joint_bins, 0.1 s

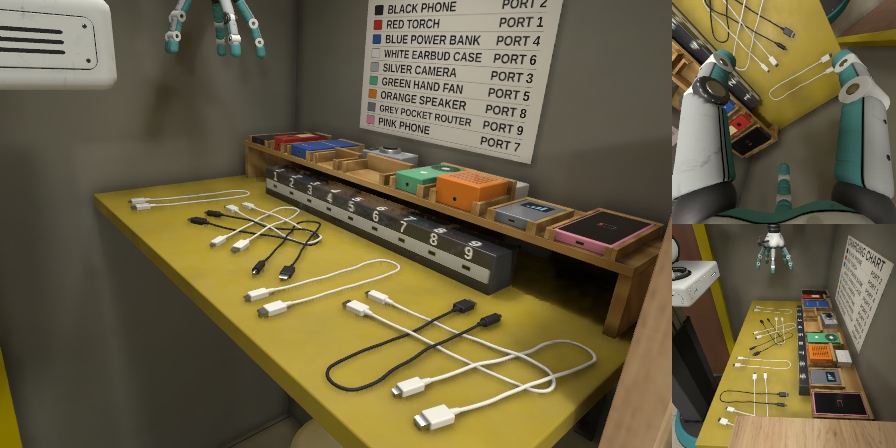R joints -35 15 114 0 52 -54, 443 272 302, 0 0 -100, 2 100 0, 158, tips 0 -89 147, 85 -28 147, 53 72 147, -53 72 147, -85 -28 147. Torso joints 837. Base. Camera 28 -582 300, 62 71 -34, 77 -64 5

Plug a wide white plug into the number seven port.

134 131 126 128 127 133 252 128 124 126 133 126 126 132 132 126 124 132 126 123 126 126 128 128 128 128
